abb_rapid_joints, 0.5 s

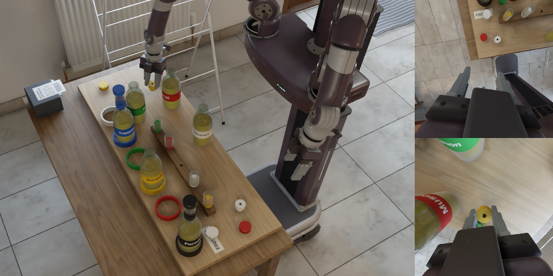R joints 38 54 36 74 39 16 -112, 405 -406 77, 14 11 -98, 59 -81 0, 35. L joints 41 1 27 124 25 25 -84, 305 345 336, 19 -8 -98, -35 -94 1, 60. Torso joints 870. Base. Camera 985 925 1478, -35 -54 -77, -86 51 4
T_ROB_R: MoveAbsJ [37.6,54.4,36.0,74.3,39.1,15.8,-111.7], vmax, fine, tool0;
T_ROB_R: g_MoveTo 34.6;
T_ROB_L: MoveAbsJ [40.9,0.6,27.0,123.9,25.4,25.2,-84.0], vmax, fine, tool0;
T_ROB_L: g_MoveTo 60.0;
Set_torso [870.1];
Set_base [0.0,0.0,0.0];

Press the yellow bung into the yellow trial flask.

T_ROB_R: MoveAbsJ [30.8,39.1,29.5,91.7,31.8,17.4,-89.8], vmax, fine, tool0;
T_ROB_R: g_MoveTo 0.0;
T_ROB_L: MoveAbsJ [40.8,0.7,27.0,123.8,25.3,25.2,-83.9], vmax, fine, tool0;
